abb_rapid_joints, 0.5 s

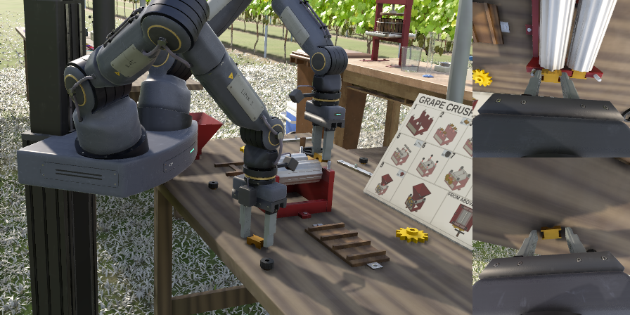R joints 27 54 29 112 -76 45 -2, 416 -198 21, 0 0 -100, 88 -48 0, 54. L joints -13 46 2 92 -27 50 -108, 500 97 136, 0 0 -100, -63 77 0, 37. Torso joints 590. Base. Camera 677 -1339 519, -25 93 -27, 96 27 4
T_ROB_R: MoveAbsJ [27.0,53.9,29.4,112.2,-76.0,45.1,-1.6], vmax, fine, tool0;
T_ROB_R: g_MoveTo 54.1;
T_ROB_L: MoveAbsJ [-12.9,46.5,1.6,91.7,-26.8,50.2,-107.9], vmax, fine, tool0;
T_ROB_L: g_MoveTo 37.4;
Set_torso [590.4];
Set_base [0.0,0.0,0.0];

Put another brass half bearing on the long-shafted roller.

T_ROB_R: MoveAbsJ [27.1,53.7,29.7,112.1,-75.6,45.4,-1.9], vmax, fine, tool0;
T_ROB_L: MoveAbsJ [-12.6,48.6,1.1,92.1,-27.5,47.8,-107.3], vmax, fine, tool0;
T_ROB_L: g_MoveTo 27.6;
Set_torso [589.0];
